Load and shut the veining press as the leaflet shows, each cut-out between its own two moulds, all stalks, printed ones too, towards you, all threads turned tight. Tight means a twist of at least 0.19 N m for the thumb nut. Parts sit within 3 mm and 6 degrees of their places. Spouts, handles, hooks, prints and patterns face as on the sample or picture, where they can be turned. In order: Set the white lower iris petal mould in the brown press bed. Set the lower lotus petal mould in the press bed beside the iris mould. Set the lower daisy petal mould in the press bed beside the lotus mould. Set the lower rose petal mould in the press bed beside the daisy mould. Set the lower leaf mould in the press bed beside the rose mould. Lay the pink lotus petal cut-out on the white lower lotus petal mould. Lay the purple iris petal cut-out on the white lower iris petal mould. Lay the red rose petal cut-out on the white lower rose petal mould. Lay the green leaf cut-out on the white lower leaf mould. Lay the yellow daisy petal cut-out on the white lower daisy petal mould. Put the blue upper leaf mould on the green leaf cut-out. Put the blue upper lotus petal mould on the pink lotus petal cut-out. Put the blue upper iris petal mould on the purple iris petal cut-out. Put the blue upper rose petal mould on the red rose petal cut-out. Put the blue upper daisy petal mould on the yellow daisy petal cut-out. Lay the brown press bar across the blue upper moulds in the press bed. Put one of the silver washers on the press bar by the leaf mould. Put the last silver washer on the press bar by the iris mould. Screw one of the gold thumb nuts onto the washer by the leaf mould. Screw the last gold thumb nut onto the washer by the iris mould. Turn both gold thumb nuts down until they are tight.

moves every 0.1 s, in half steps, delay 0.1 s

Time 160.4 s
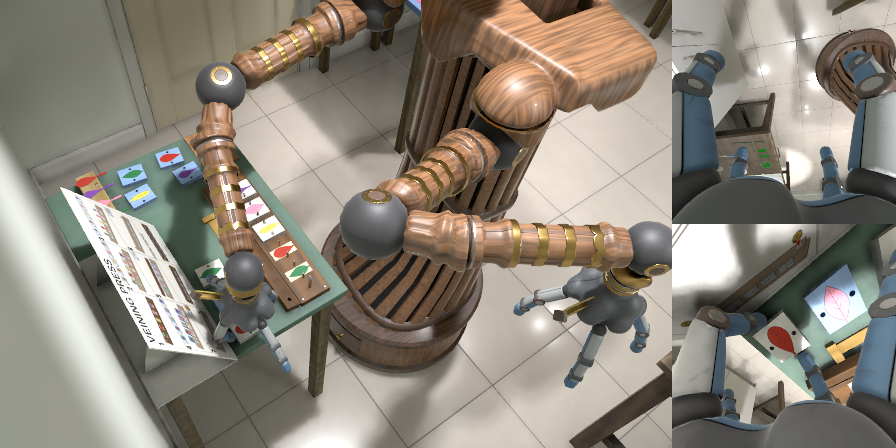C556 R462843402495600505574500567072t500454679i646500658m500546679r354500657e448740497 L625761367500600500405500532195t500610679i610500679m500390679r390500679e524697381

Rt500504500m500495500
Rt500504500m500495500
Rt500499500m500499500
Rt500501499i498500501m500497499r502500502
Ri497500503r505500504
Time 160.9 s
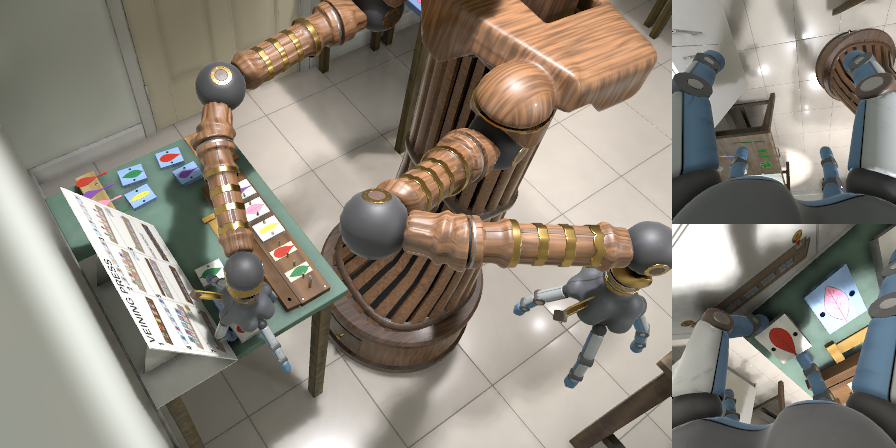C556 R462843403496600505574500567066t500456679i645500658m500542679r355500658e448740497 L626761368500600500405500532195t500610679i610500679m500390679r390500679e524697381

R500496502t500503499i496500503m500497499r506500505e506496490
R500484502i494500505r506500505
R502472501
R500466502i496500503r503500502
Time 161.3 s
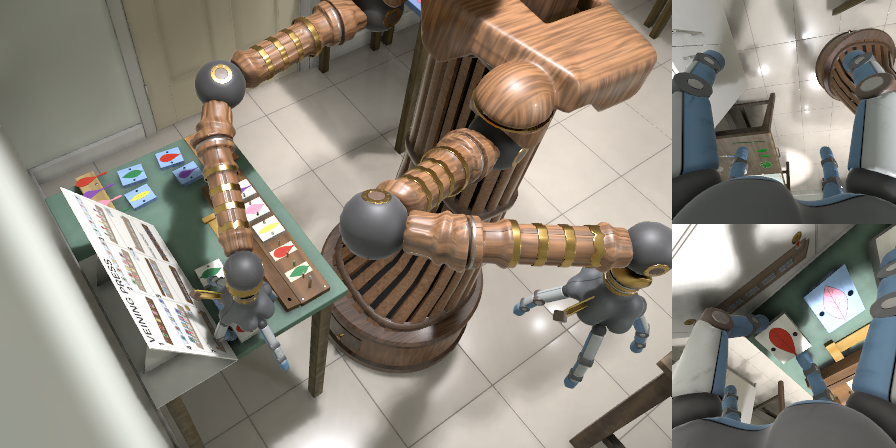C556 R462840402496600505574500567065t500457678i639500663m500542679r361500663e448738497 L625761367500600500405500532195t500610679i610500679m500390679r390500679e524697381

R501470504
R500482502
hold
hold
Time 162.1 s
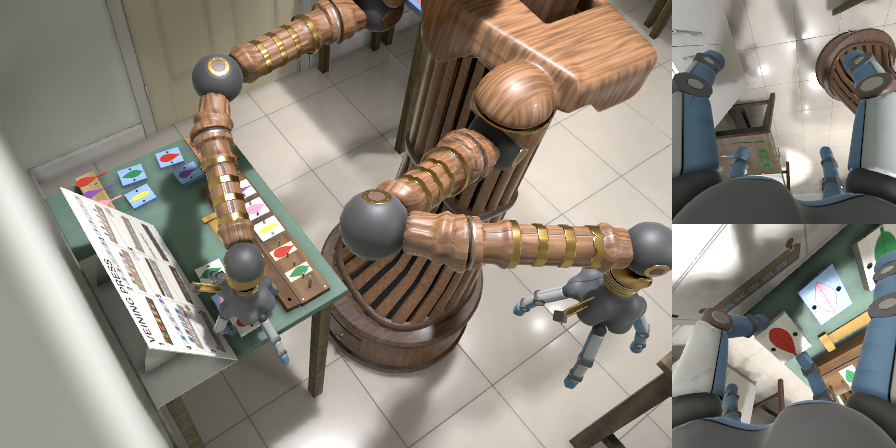C556 R464833405495600505574500567065t500457678i637500665m500542679r363500664e445733500 L625761367500600500405500532195t500610679i610500679m500390679r390500679e524697381

R535468597e459462563
R542478620e457468571
R546486627501502498500e460474575
R548494628e466476574
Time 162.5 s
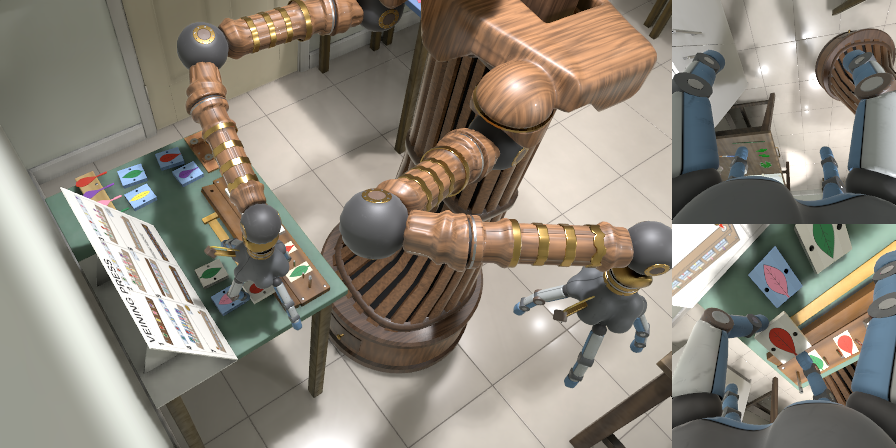C556 R472828429495600504574501567065t500457678i637500665m500542679r363500664e436725516 L625761368500600500405500532195t500610679i610500679m500390679r390500679e524697381

R545498623502502500500
R539502606
R532506585
R521512555
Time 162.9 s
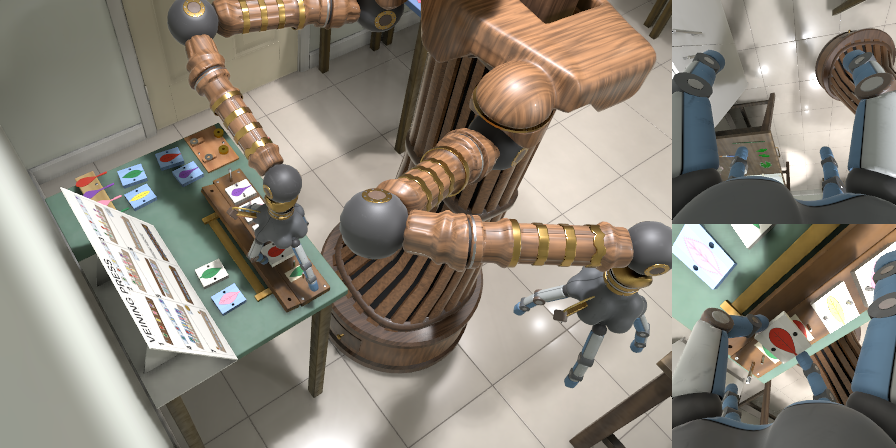C556 R481828451494600504575501566065t500457678i637500665m500542679r363500664e431722530 L626761368500600500405500532195t500610679i610500679m500390679r390500679e524697381

R510516526
R504510509
hold
hold
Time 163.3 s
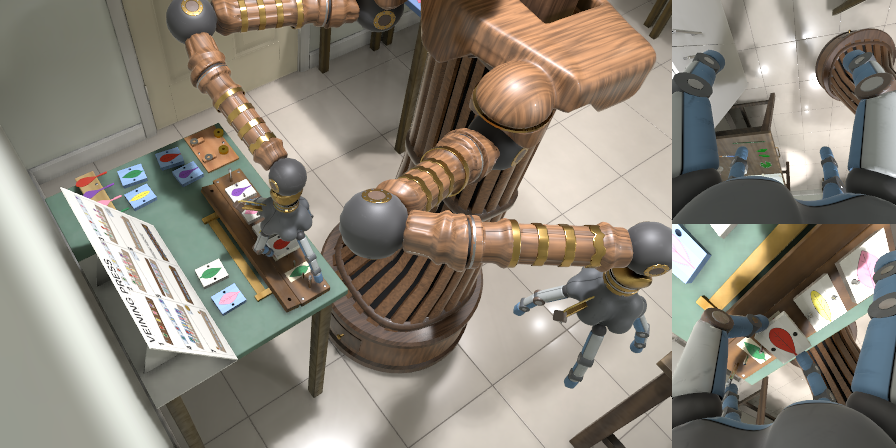C556 R482831454495600505575500566065t500457678i637500665m500542679r363500664e430723531 L625761367500600500405500532195t500610679i610500679m500390679r390500679e524697381

R501498504
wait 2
R500500502
R499502502e501498496
R499508502
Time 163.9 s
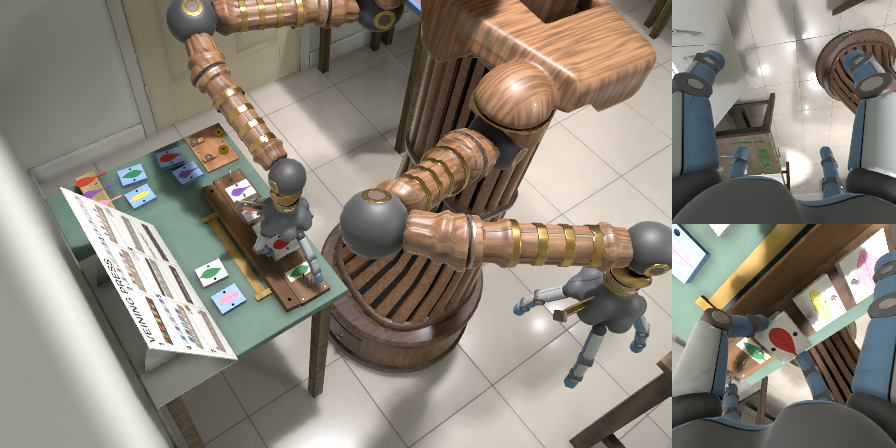C556 R482831454495600505575500566065t500457678i637500665m500542679r363500664e430723531 L625761367500600500405500532195t500610679i610500679m500390679r390500679e524697381

R501512504
hold
R500500502
hold
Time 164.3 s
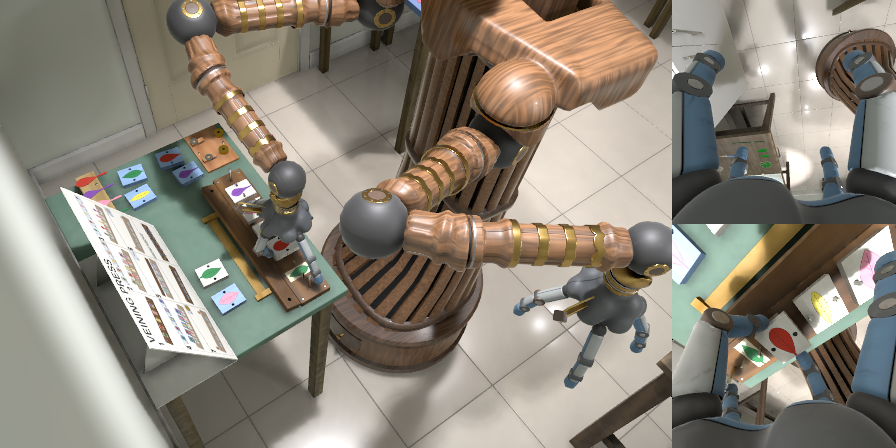C556 R482833455495600505575500566065t500457678i637500665m500542679r363500664e430724530 L625761367500600500405500532195t500610679i610500679m500390679r390500679e524696381

hold
R500508502
R500520502
R500522502
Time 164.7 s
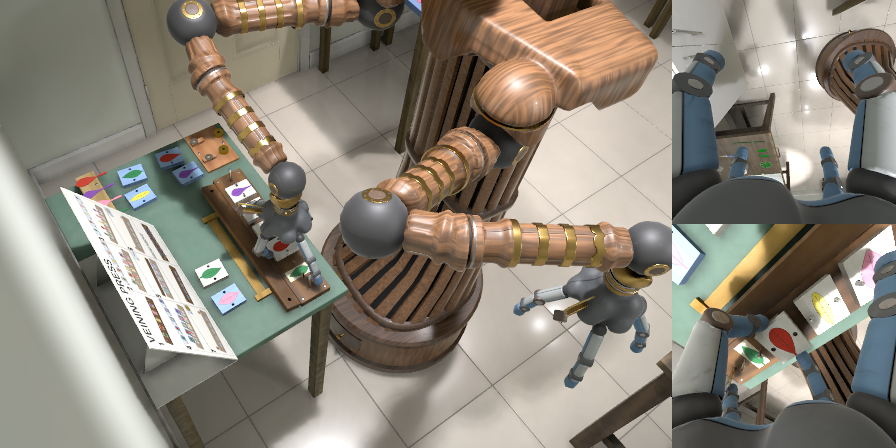C556 R482835455495600505575500566065t500457678i637500665m500542679r363500664e430725530 L626761368500600500405500532195t500610679i610500679m500390679r390500679e524696381

R500518502
hold
R503502503
hold
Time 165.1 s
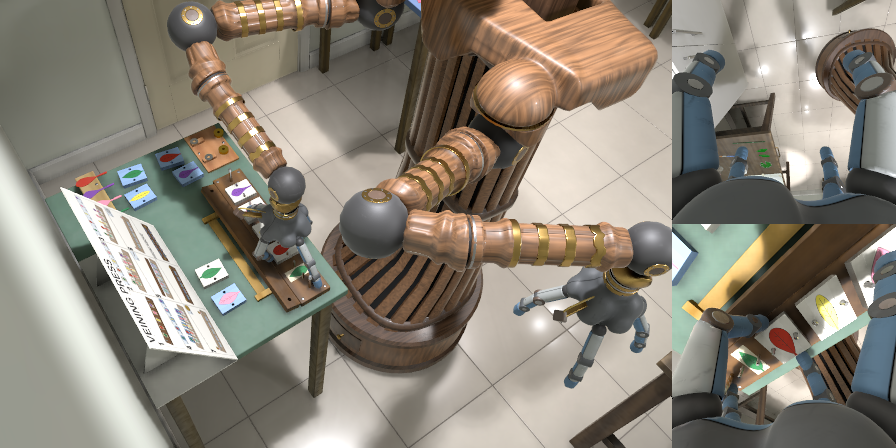C556 R482838455495600505575500566065t500457678i637500665m500542679r363500664e430727530 L625761367500600500405500532195t500610679i610500679m500390679r390500679e524696381

hold
Rt500502500r500500501
Rt500501500m500499500r500500501
Rt500499500m500501500r501500500
Rm500502500r501500500
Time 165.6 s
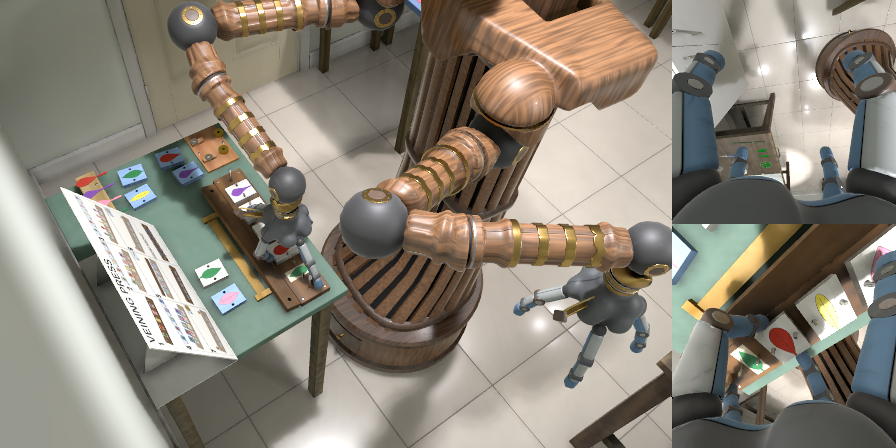C556 R482838455495600505575500566066t500457679i637500665m500542679r362500665e430727530 L625761367500600500405500532195t500610679i610500679m500390679r390500679e524696381

Rt500498500m500502500
Rt500497500m500503500
Rm500503500
Rm500503500
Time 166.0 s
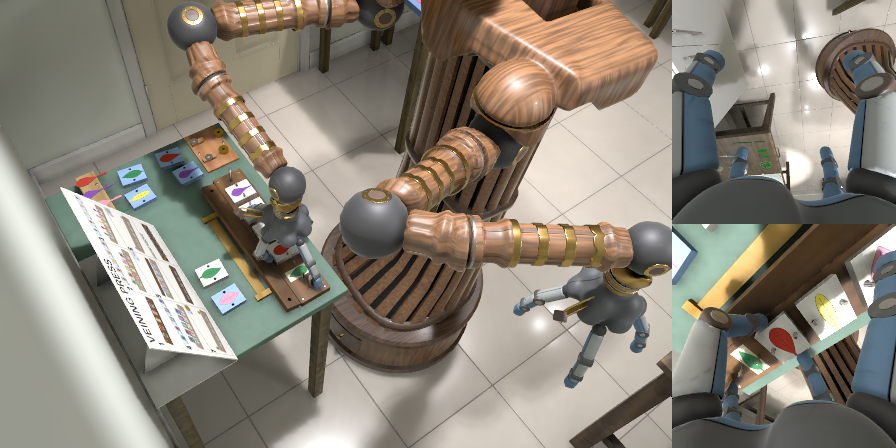C556 R482838455495600505575500566071t500454679i637500665m500545679r363500665e430727530 L625761367500600500405500532195t500610679i610500679m500390679r390500679e524696381

R500496502i505500496m500502500r495500497
R500478502i507500495r493500495
R494458499i507500495r494500495e498472511
R467442491i504500496r497500497e498462517
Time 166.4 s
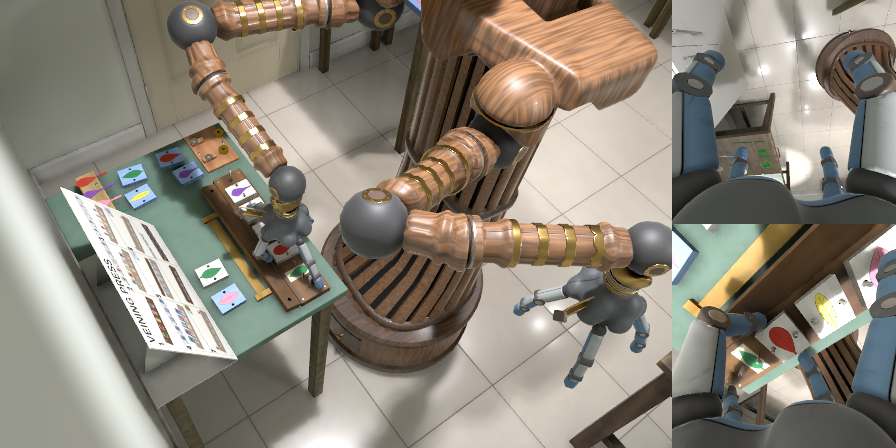C556 R482835454495600505575500566074t500453679i643500660m500547679r357500660e430724531 L625761367500600500405500532195t500610679i610500679m500390679r390500679e524697381

R438438479500502500500r496500496e497466521
R404460467500514498500t500499500i503500497r497499497e491484531
R384488459497524495500e490510529
R373498457495530495500i505500496e491524523
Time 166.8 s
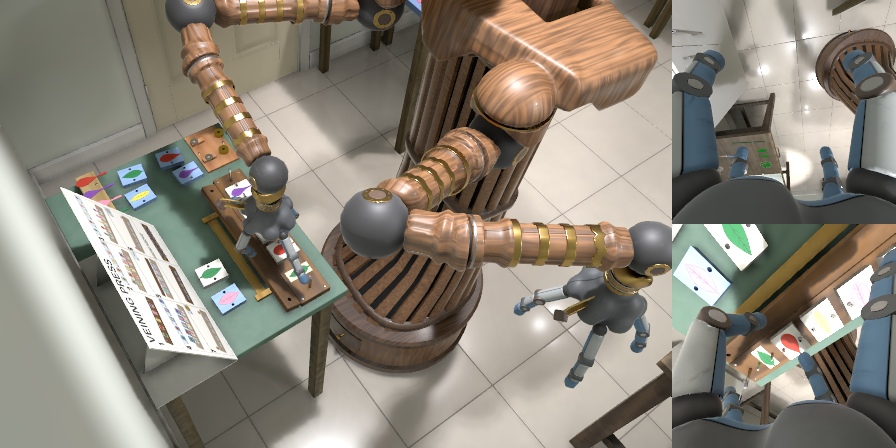C556 R466825449497600505579500561075t500453679i642500661m500547679r358500661e429720536 L626761368500600500405500532195t500610679i610500679m500390679r390500679e524697381

R378502458493532497500i505500496r497500497e494524512
R400520466494528499500i503500497e498530499
R427540476494522499500r497500497e499540494
R460544487r497500497
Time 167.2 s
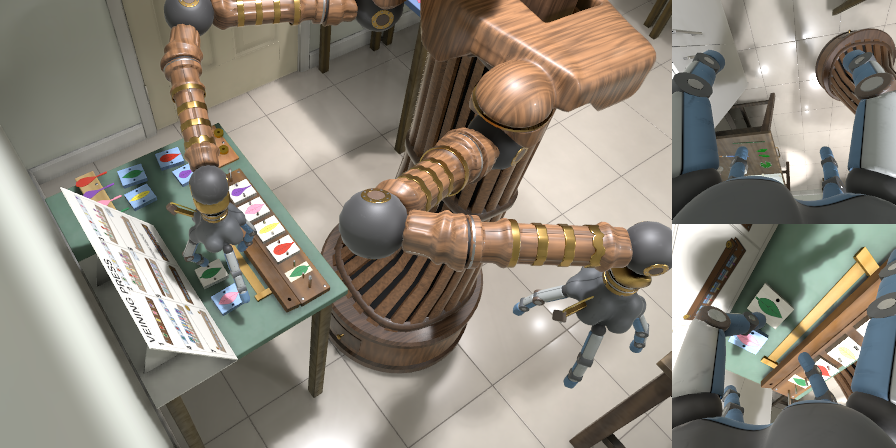C556 R442828440501600502590498543076t500452679i644500659m500547679r360500663e428727537 L625761368500600500405500532195t500610679i610500679m500390679r390500679e524697381

R485540497497504503500i503500497r497500497
R499524502r497500497
Ri504500496r497500497
Rr496500496
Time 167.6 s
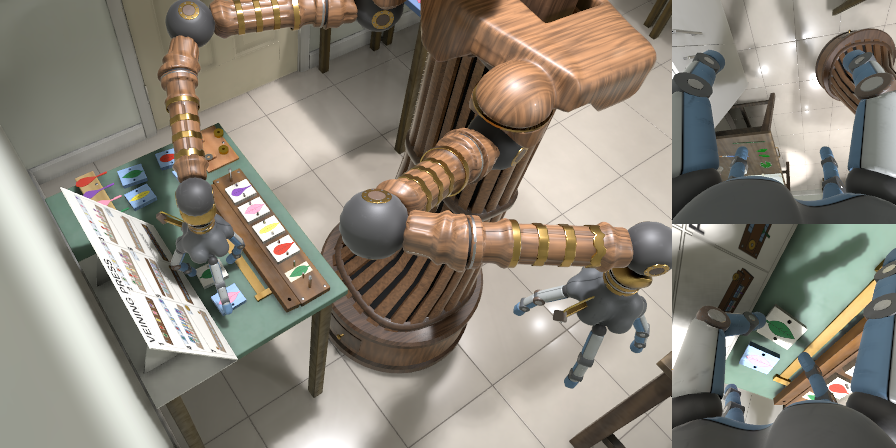C556 R438835439500600500592500540076t500452679i643500660m500547679r362500665e428731537 L625761367500600500405500532195t500610679i610500679m500390679r390500679e524697381

hold
R502500501r494500495
R502512501
R500526502
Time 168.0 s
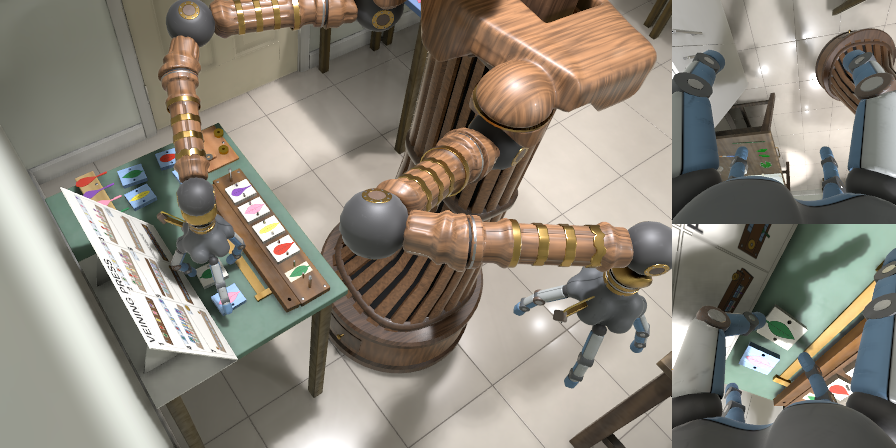C556 R438835439500600500592500540076t500452679i643500660m500547679r362500665e428731537 L625761368500600500405500532195t500610679i610500679m500390679r390500679e524697381

R500526502r495500496
R500520502r495500496e503510487
R500512502r495500496e502504491
R501504504500500500500r496500496e502508491
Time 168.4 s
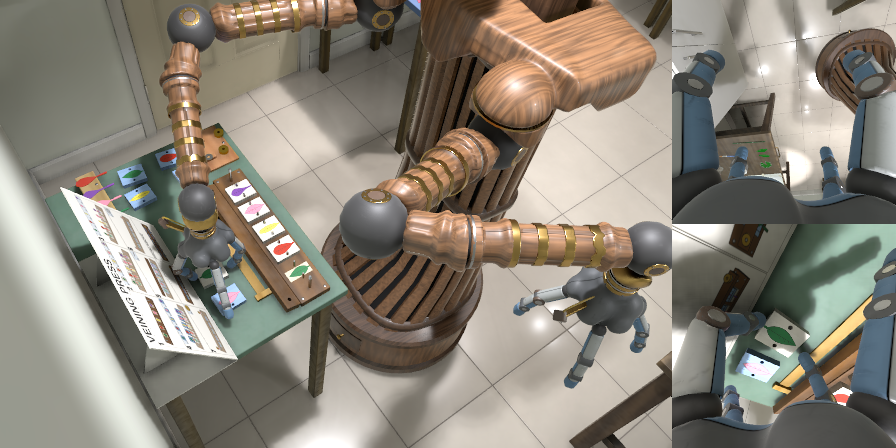C556 R438841438500600500592500540076t500452679i643500660m500547679r358500661e428733536 L625761367500600500405500532195t500610679i610500679m500390679r390500679e524697381

R503504503
R502506501
hold
hold
